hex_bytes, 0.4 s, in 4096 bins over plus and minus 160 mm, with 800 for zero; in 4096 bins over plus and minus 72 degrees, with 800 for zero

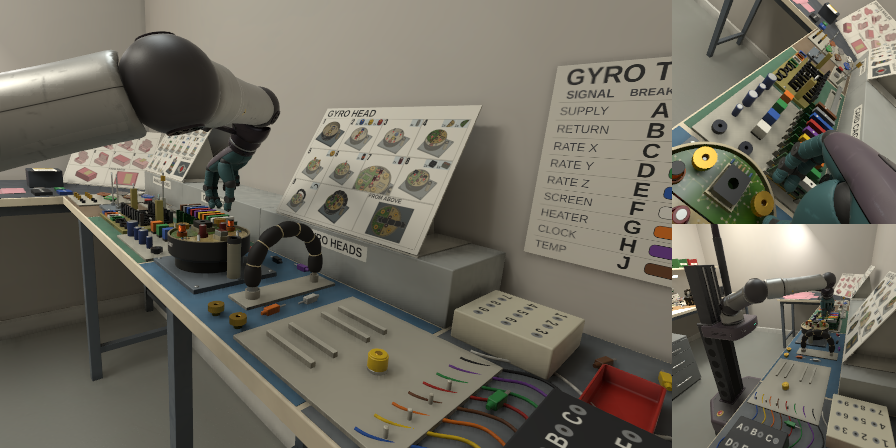R -247 151 827, 1 100 -2, -75 2 66, 31, tips 15 24 125, 24 70 125, 6 70 126, -10 40 66, -21 39 59. Base. Camera 1081, 1 21 98, 100 -7 0

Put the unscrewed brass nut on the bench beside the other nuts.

80D80980D7F67F8ADAAEB800800800800800800800800800800800800800800800800800800
